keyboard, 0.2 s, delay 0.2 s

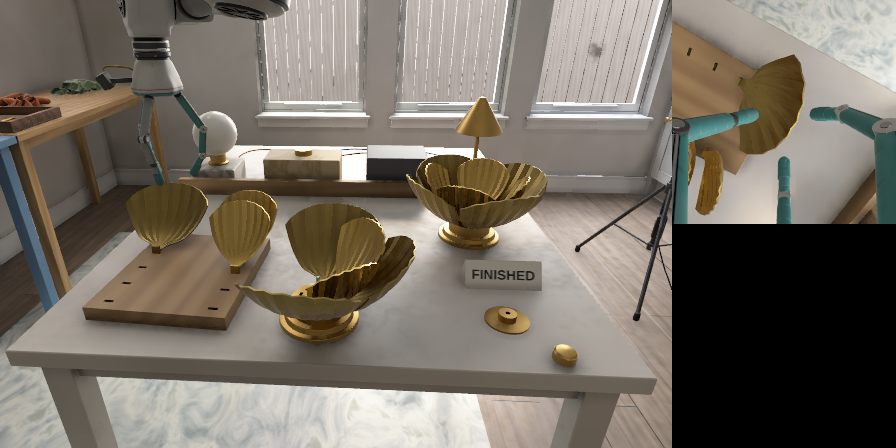R -316 276 810, -1 100 -4, 13 4 99, 68, tips 0 -40 199, 35 20 199, -35 20 199. Base. Camera 418, 0 43 90, 100 1 0

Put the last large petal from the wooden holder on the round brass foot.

> f17 s6 x1
